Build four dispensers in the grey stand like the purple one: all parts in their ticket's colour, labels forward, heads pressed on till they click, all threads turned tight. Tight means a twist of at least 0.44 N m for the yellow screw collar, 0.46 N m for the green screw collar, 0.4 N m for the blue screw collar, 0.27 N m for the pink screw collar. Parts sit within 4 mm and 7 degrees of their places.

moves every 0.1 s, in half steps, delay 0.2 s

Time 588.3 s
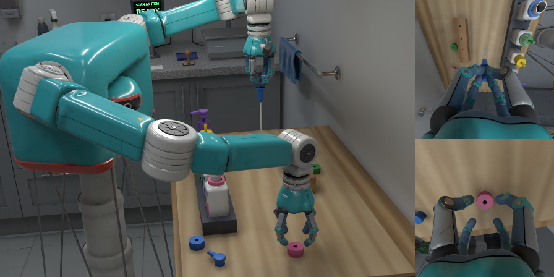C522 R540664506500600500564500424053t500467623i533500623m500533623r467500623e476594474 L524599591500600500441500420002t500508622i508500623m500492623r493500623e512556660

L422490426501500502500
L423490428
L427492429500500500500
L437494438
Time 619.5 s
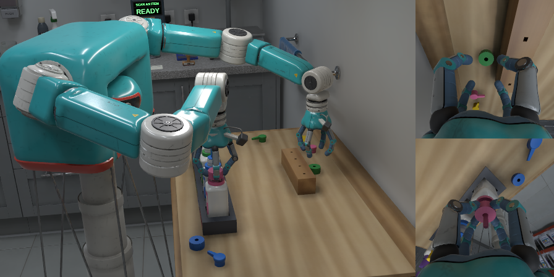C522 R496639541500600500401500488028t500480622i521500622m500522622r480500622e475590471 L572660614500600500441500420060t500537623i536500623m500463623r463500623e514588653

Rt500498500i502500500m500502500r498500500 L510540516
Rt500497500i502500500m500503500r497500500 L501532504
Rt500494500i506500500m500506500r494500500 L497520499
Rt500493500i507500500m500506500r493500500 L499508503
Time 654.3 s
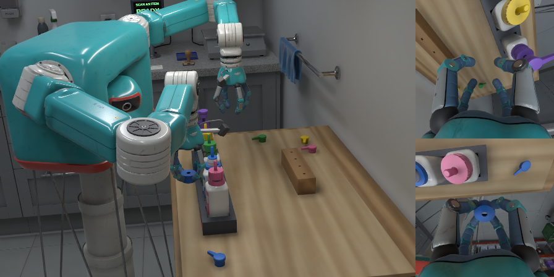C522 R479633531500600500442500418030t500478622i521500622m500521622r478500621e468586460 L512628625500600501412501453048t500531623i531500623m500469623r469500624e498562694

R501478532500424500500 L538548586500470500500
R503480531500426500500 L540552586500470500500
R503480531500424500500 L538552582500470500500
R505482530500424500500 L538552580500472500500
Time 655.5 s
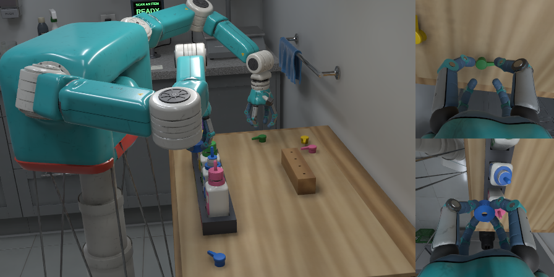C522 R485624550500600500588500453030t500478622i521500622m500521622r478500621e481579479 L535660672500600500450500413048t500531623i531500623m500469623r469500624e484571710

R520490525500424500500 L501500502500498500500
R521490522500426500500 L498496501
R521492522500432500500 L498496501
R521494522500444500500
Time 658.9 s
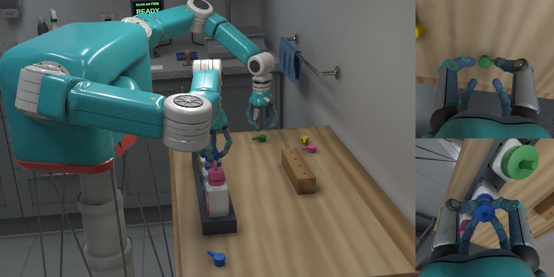C522 R493637562500600500596500472029t500478622i521500622m500521622r478500621e484587490 L536662673500600500451500413048t500531623i531500623m500469623r469500624e484572710

R498500501502598499500
R497502499502598499500
R497500499500598500500
R498500501500596500500
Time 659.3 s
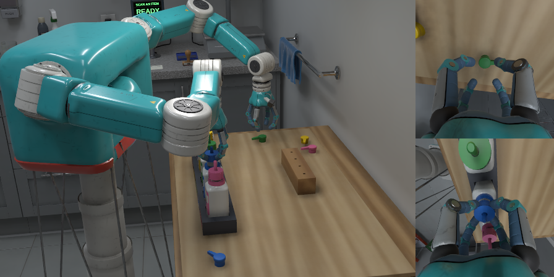C522 R493637562500600500555500417029t500478622i521500622m500521621r478500621e484589490 L536661673500600500451500413048t500531623i531500623m500469623r469500624e484572710

R498500501500596500500
R497500499500598500500
R497500499500598500500
R498500501500598500500
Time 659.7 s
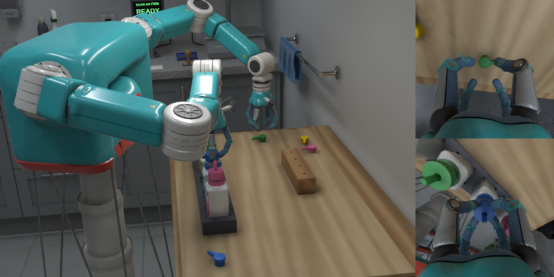C522 R493637562500600500488500401029t500478622i521500622m500521621r478500621e483592490 L536661673500600500451500413048t500531623i531500623m500469623r469500624e484572710

R498500501500596500500
R498502501500596500500
R497500499500598500500
R498500501500598500500
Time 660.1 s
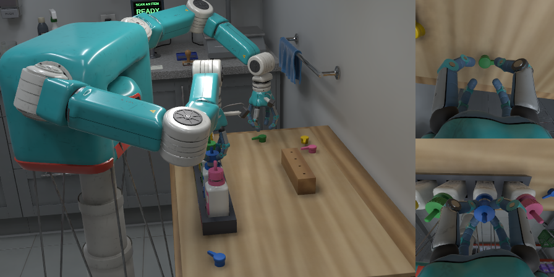C522 R493637562500600500426500432029t500478622i521500622m500521621r478500621e483595491 L536661673500600500451500413048t500531623i531500623m500469623r469500624e484572710

R498500501500598500500
R497500499500596500500
R497500499500596500500
R498500501500596500500
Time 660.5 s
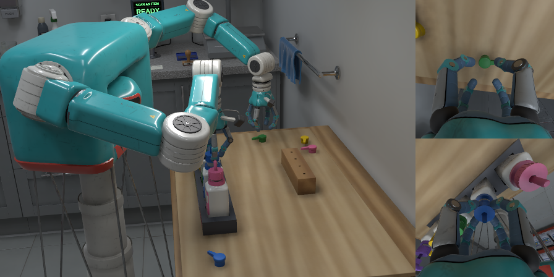C522 R493637562500600500400500497029t500478622i521500622m500521621r478500621e482598492 L536661673500600500451500413048t500531623i531500623m500469623r469500624e484572709

R500500500500598500500
R499500498500598500500
R497500499502596499500
R497502499500594500500
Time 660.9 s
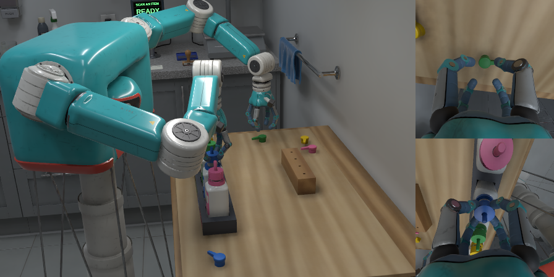C522 R493637562500600500422500563029t500478622i521500622m500521621r478500621e481603493 L536661673500600500451500413048t500531623i531500623m500469623r469500624e484572709

R500502500500568500500
R500500500500532500500
hold
hold
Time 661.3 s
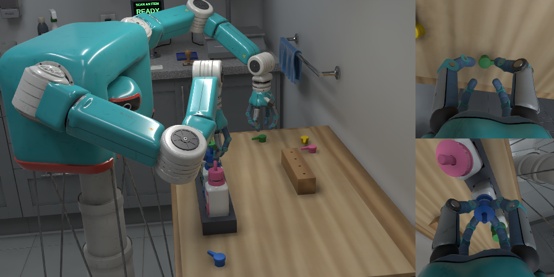C522 R493637562500600500460500592029t500478622i521500622m500521621r478500621e480606494 L536661673500600500451500413048t500531623i531500623m500469623r469500624e484572709

R500498500
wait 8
R498500501500502500500t500508497i487501494m500488495r512501495
R497500499500504500500t500501499i498500499m500498499r502500499e502490495
Rt500499500i501500500m500501500r499500500e504488492
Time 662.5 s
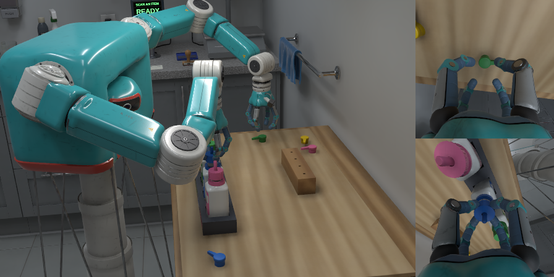C522 R493637562500600500460500592030t500478622i521500622m500521621r478500621e480606494 L536661673500600500451500413048t500531623i531500623m500469623r469500624e484572709

R497500499500496500500t500498500i502500500m500502500r498500500
R498500501500474500500t500498500i502500500m500502500r498500500e510466488
R498500501499446498500t500498500e518432481
R500496500499418498500t500499500e517430483
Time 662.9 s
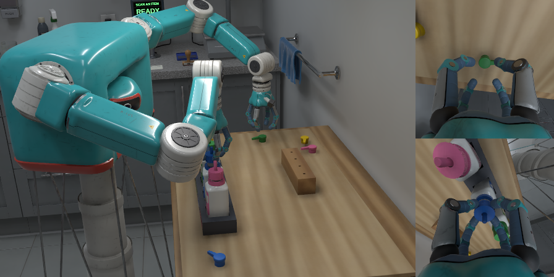C522 R493637562500600500459500591034t500476622i523500622m500523622r476500622e481601492 L536662673500600500451500413048t500531623i531500623m500469623r469500624e484572710

R500496500500396500500
R498496501500386500500
R498496501500384500500
R498498501500384500500
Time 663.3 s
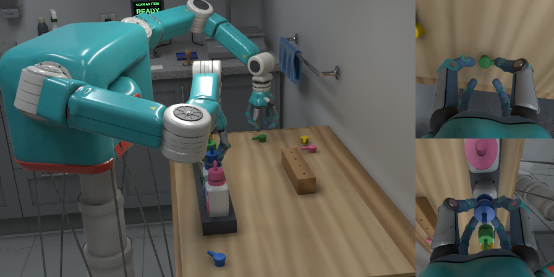C522 R493637562500600500407500538036t500475622i524500622m500524622r475500622e483591490 L536662673500600500451500413048t500531623i531500623m500469623r469500624e484572710

R500498500500384500500
R498498501500384500500
R498496501498384501500
R498496501499382498500
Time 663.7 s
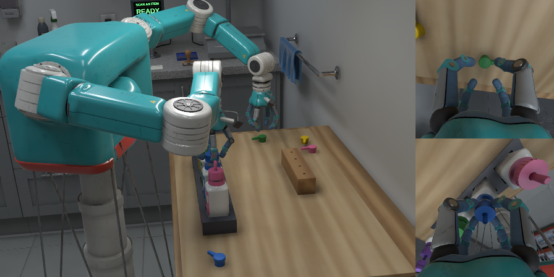C522 R493638562500600500406500465036t500475622i524500622m500524622r475500622e484587489 L536661673500600500451500413048t500531623i531500623m500469623r469500624e484572710

R498498501499382498500
R498498501500384500500i501500500m500501500
R500496500500384500500
R500496500500384500500
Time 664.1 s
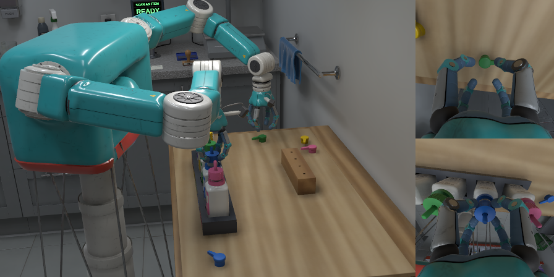C522 R493637562500600500476500403036t500475622i525500622m500525622r475500622e484584489 L536661673500600500451500413048t500531623i531500623m500469623r469500624e484572710

R498498501500384500500t500499500i501500500r499500500
R498498501499384498500t500498501i502500501m500502501r498500501
R498498501497382499500
R498498501498382501500t500498501i502500501m500502501r498500501
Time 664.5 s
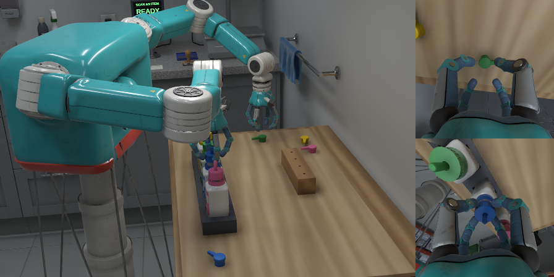C522 R493637562500600500549500413038t500474622i526500622m500525622r475500622e485581489 L536661673500600500451500413048t500531623i531500623m500469623r469500624e484572710

R498496501500384500500
R498496501500384500500t500499500i502500500m500502500r498500500
R498498501500384500500
R498498501500384500500t500499500i501500500m500501500r499500500
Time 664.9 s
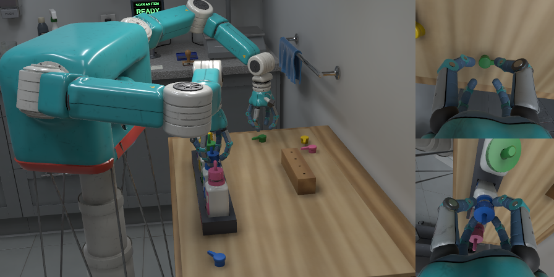C522 R493637562500600500598500480041t500472623i527500623m500527623r473500623e485579489 L536662673500600500451500413048t500531623i531500623m500469623r469500624e484572710

R500498500499384498500t500504500i496500500m500496500r503500500
R498498501497384499500r504500500
R498496501498390501500t500504500i496500500
R498496501500430500500t500504500i496500500m500496500r504500500
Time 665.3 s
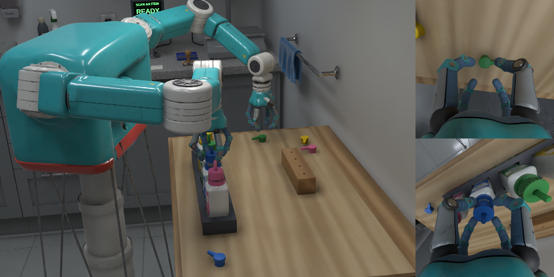C522 R493638562500600500579500561040t500473623i527500623m500527623r473500623e485577490 L536662673500600500451500413048t500531623i531500623m500469623r469500624e484572710

Rt500502499i496500499m500496499r504500499
R497498499500496500500t500509497i487500495m500487495r513500495
Rt500514493i480500490m500479490r520500490
Rt500514494
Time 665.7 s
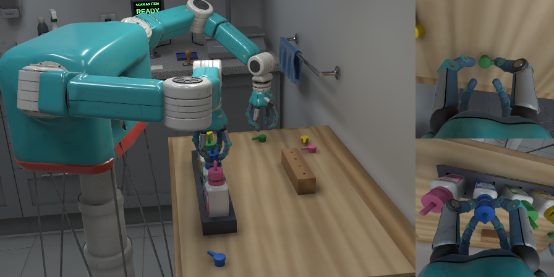C522 R493637562500600500547500588033t500477623i523500623m500523623r476500623e485577490 L536661673500600500451500413048t500531623i531500623m500469623r469500624e484572710

hold
R498498501500506500500r518500492
R498498501500526500500
R498498501500554500500
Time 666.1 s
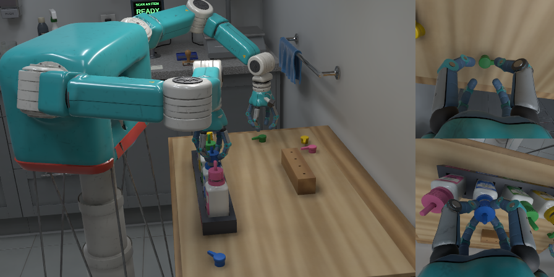C522 R493637562500600500548500587029t500479622i521500622m500522622r478500622e485577490 L536661673500600500451500413048t500531623i531500623m500469623r469500624e484572710

R498496501500582500500
R498496501500604500500
R500498500500614500500
R500498500502618499500e498516501
